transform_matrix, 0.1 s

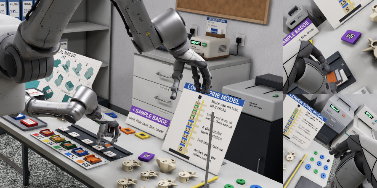R 486 -427 401, 0 0 -100, 100 0 0, 104, tips 9 -10 133, 25 112 135, 7 113 135, -11 113 131. L 536 26 55, -2 0 -100, -100 -3 2, 13, tips 16 -30 122, 19 -71 124, 7 -47 71, -11 -45 62. Base. Camera -470 -1332 782, 62 73 -29, 77 -64 5
right matrix: -0.001 1.000 -0.003 0.486 1.000 0.001 0.003 -0.427 0.003 -0.003 -1.000 0.401; gripper: 0.104; thumb: 0.009 -0.010 0.133; index: 0.025 0.112 0.135; middle: 0.007 0.113 0.135; ring: -0.011 0.113 0.131
left matrix: 0.034 -0.999 -0.023 0.536 -0.999 -0.034 0.000 0.026 -0.001 0.023 -1.000 0.055; gripper: 0.013; thumb: 0.016 -0.030 0.122; index: 0.019 -0.071 0.124; middle: 0.007 -0.047 0.071; ring: -0.011 -0.045 0.062
base: 0.000 0.000 0.000

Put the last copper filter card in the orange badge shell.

right matrix: -0.001 1.000 -0.002 0.486 1.000 0.001 0.003 -0.427 0.003 -0.002 -1.000 0.401
left matrix: 0.034 -0.998 -0.049 0.487 -0.999 -0.034 0.001 0.024 -0.002 0.049 -0.999 0.052; gripper: 0.000; thumb: 0.017 -0.038 0.120; index: 0.019 -0.063 0.121; middle: 0.007 -0.047 0.070; ring: -0.011 -0.045 0.061
